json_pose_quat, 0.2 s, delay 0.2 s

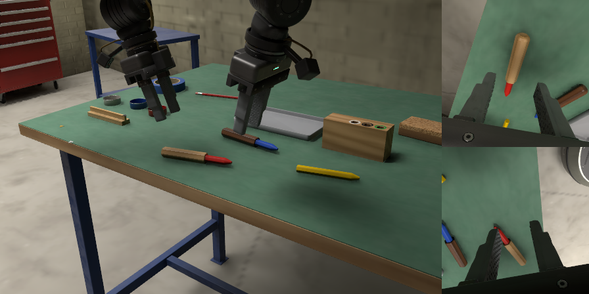R 648 -44 127, -6 26 -97, -97 -22 0, 34. L 626 164 103, 14 -31 -94, 90 44 -1, 46. Camera 174 -542 381, 59 71 -40, 76 -65 -3
{"right": {"position": [0.648, -0.044, 0.127], "rotation": [0.083, -0.776, 0.617, 0.102], "gripper": 0.034}, "left": {"position": [0.626, 0.164, 0.103], "rotation": [0.141, 0.520, 0.837, -0.097], "gripper": 0.046}}

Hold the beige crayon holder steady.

{"right": {"position": [0.649, -0.045, 0.126]}, "left": {"position": [0.626, 0.165, 0.106], "rotation": [0.140, 0.520, 0.837, -0.097]}}
